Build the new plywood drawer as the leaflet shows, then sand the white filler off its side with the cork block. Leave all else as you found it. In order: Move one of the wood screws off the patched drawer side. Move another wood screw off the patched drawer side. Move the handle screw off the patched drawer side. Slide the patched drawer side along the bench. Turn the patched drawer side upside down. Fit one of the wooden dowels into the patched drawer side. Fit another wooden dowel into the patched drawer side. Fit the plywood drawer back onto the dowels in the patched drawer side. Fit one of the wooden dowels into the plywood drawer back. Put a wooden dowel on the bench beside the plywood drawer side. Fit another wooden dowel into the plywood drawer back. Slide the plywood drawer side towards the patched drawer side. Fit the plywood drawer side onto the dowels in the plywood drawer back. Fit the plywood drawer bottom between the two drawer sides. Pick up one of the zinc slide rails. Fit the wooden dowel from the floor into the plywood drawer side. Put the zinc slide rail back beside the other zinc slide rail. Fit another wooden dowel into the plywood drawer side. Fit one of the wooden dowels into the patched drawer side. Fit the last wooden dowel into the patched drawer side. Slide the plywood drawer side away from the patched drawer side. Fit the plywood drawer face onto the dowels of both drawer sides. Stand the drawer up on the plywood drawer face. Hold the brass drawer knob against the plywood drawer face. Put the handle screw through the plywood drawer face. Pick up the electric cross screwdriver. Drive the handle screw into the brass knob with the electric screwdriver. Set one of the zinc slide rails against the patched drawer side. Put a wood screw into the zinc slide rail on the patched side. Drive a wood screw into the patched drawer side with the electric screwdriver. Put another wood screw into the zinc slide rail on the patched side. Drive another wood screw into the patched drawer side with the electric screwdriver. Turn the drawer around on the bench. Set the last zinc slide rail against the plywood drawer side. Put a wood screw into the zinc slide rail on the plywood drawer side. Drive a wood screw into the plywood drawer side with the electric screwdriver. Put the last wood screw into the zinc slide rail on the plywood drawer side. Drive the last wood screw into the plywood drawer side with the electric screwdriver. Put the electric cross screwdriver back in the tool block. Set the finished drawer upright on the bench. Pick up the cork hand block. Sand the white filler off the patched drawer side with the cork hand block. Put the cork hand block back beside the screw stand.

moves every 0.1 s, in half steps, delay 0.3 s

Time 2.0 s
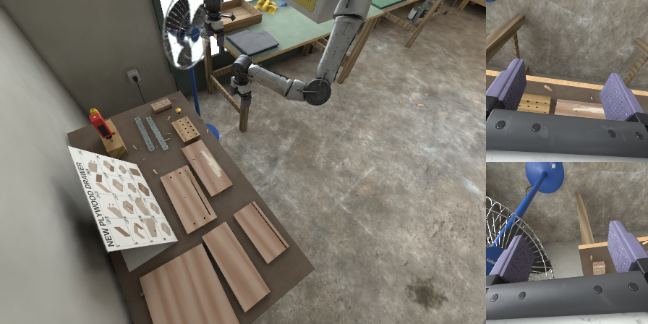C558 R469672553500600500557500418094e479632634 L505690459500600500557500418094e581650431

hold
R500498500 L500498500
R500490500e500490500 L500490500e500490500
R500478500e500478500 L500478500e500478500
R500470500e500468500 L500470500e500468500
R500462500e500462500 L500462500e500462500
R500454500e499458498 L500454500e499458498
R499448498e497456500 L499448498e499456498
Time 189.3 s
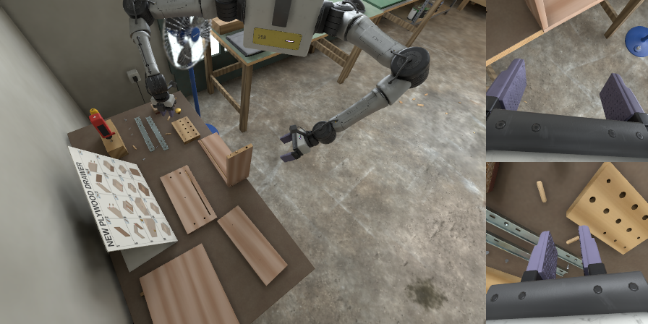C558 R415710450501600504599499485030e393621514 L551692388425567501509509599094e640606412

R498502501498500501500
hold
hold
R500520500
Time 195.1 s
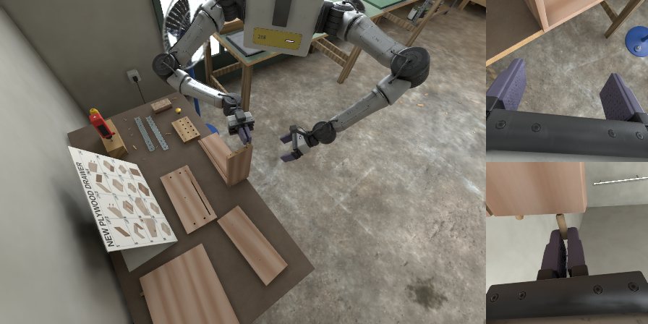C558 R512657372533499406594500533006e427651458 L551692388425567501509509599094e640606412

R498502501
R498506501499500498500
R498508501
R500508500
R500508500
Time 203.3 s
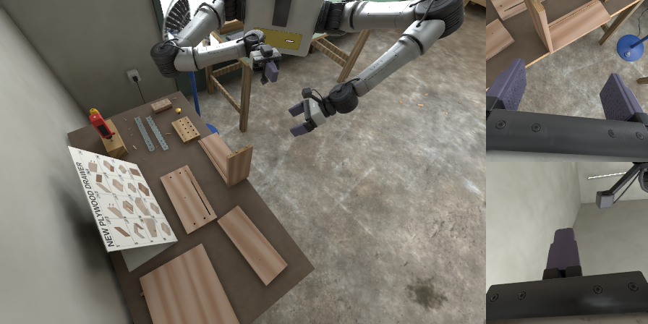C558 R531613404534500406594500534000e437627441 L551649388425567501509509599094e641570423

R539418550
R541420552
R539416553e574418483
R537420550e567412493
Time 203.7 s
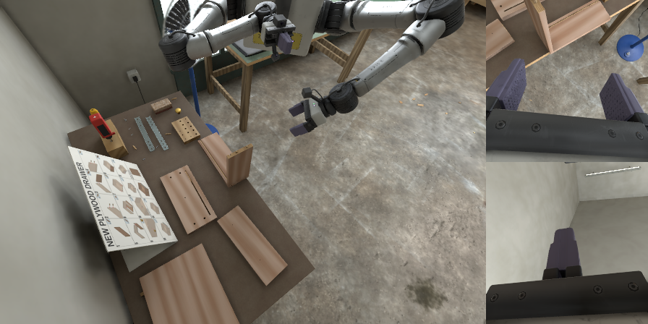C558 R540593416534500406594500534000e450613432 L551649388425567501509509599094e641570423

R530436540e551416505
R522454531e527426510
R512476516e512456509
R504492505
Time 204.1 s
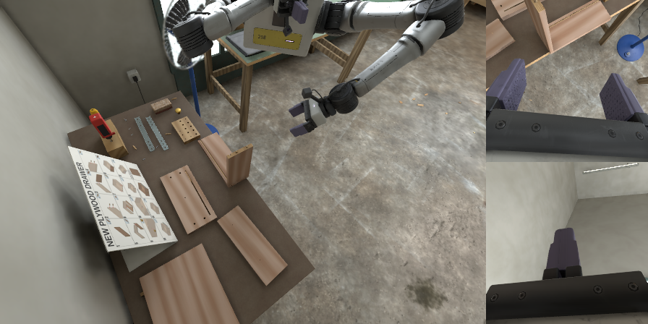C558 R548576427534500406594500534000e466596429 L551649388425567501509509599094e641570423

hold
hold
B500499497
B501498489
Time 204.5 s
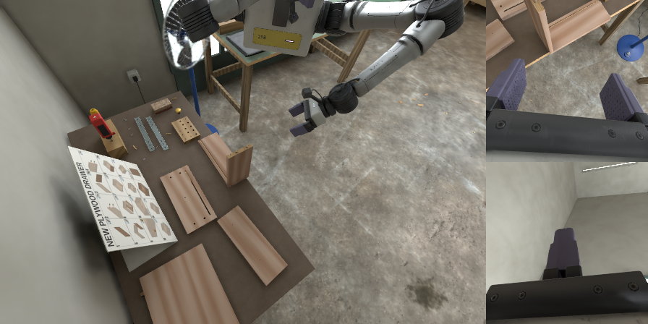C558 R552569432534500406594499534000e470586430 L551649388425567501509509599094e641570423

B504497478
B506495466
B507493455
B509492445
B511491437
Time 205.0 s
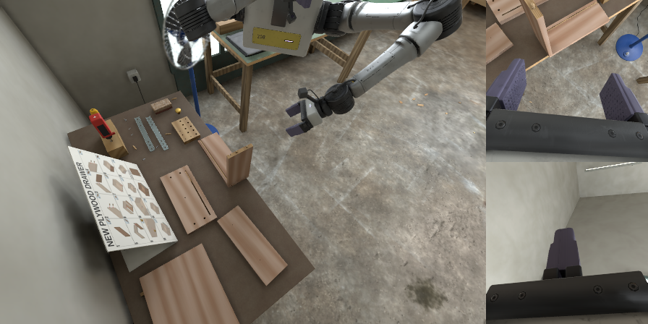C558 R548570431530500405595499530000e466586432 L546649388425567503512509599094e637570420

B512490431
B514490426
B515491423
B516492421
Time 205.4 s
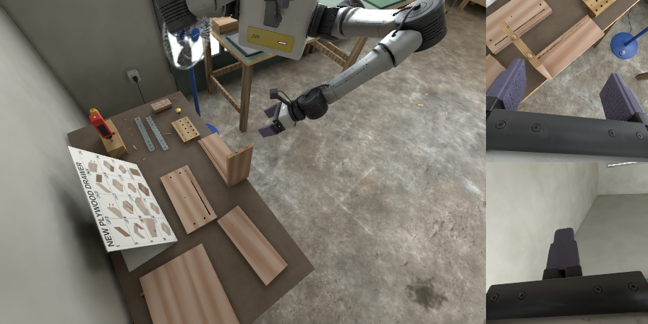C558 R530570429515500401599499515000e450586443 L521649387427567515527509596094e616570404

B516493422
B516493424
B515495429
B514497434
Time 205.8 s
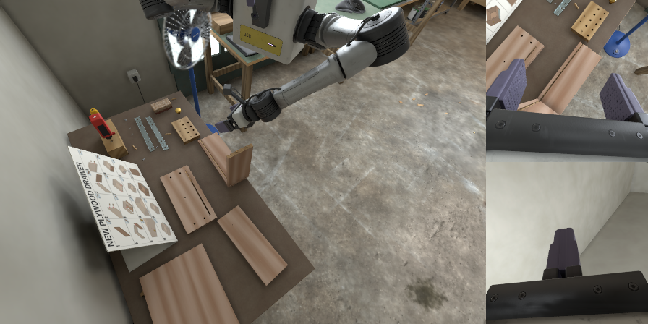C558 R508570429496500400600500496000e429586461 L491649389431567529546509589094e583570385

B512497442
B511498451
B509499461
B506499472
